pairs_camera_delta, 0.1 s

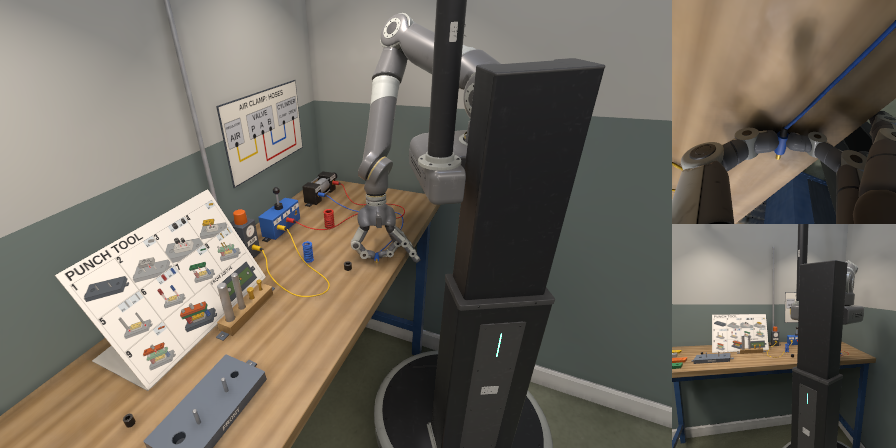R 128 104 1193, 6 94 33, 100 -6 0, 7, tips 0 -18 155, 30 114 166, 0 12 157, -30 113 166. Base. Camera 693, -6 -87 -50

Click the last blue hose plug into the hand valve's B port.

position x=+1 y=-4 z=-2 rotation rx=-0.1 ry=+0.2 rz=-0.2 grip=-7 thumb thumb_x=+0 thumb_y=+19 thumb_z=-11 index index_x=+0 index_y=-8 index_z=+5 middle middle_x=+0 middle_y=-28 middle_z=-19 ring ring_x=+0 ring_y=-8 ring_z=+5 | base forward=+0 left=+0 turn_left=+0.0
